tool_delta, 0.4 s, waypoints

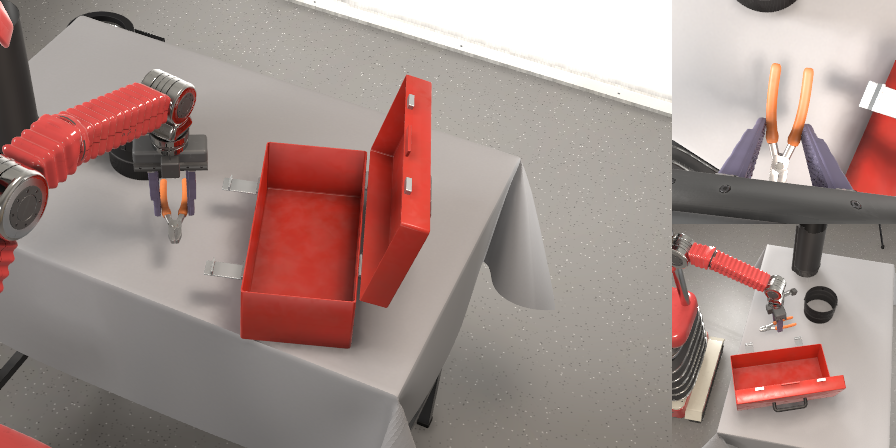R -207 1435 1526, 1 100 7, 100 -1 9, 50. Camera 2416, 5 69 72, 100 -7 0

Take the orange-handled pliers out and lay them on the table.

R498491563501500499488
